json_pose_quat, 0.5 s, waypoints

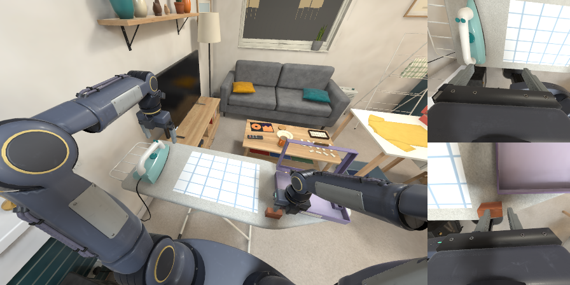R 350 -187 944, 0 2 -100, 7 -100 -2, 38. L 419 349 1159, 0 0 -100, 0 -100 0, 110. Base. Camera 52 22 1553, 70 19 -69, 26 -96 0
{"right": {"position": [0.350, -0.187, 0.944], "rotation": [0.011, -0.999, -0.035, 0.000], "gripper": 0.038}, "left": {"position": [0.419, 0.349, 1.159], "rotation": [0.000, 1.000, 0.000, -0.001], "gripper": 0.110}, "base": [0.000, 0.000, 0.000]}

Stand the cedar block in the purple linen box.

{"right": {"position": [0.343, -0.166, 0.961], "rotation": [0.000, -0.999, -0.039, -0.003], "gripper": 0.082}, "left": {"position": [0.419, 0.349, 1.158]}}
